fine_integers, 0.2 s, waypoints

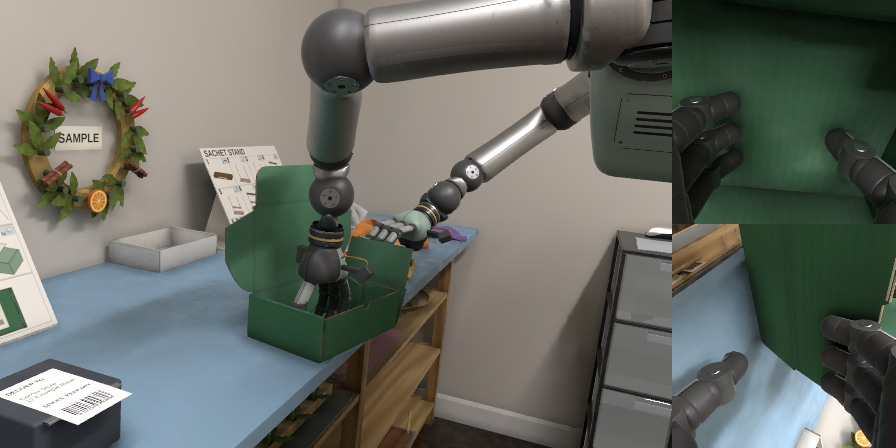R 487 -180 95, 32 78 -54, 12 53 84, 51, tips 0 -35 145, 23 34 147, 0 34 147, -23 34 146. L 523 47 21, 6 -2 -100, 18 98 -1, 59, tips 0 39 144, 23 -38 146, 0 -38 146, -23 -37 147. Base. Camera 115 974 391, 38 -91 -18, -91 -40 8
48668,-18026,9529,3853,25442,13730,5133,0,-3532,14458,2303,3410,14670,0,3371,14659,-2303,3375,14645,52254,4746,2130,2710,30722,-273,5926,0,3899,14447,2303,-3806,14633,0,-3797,14639,-2303,-3722,14676,0,0,0

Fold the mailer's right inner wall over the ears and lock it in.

49727,-15412,10291,3756,25802,13192,5828,0,-3919,14460,2303,4109,14570,0,3742,14661,-2303,3745,14647,52173,4833,1184,2639,30561,128,5996,0,3943,14451,2303,-4724,14955,0,-3790,14644,-2303,-3677,14679,5,-10,-2
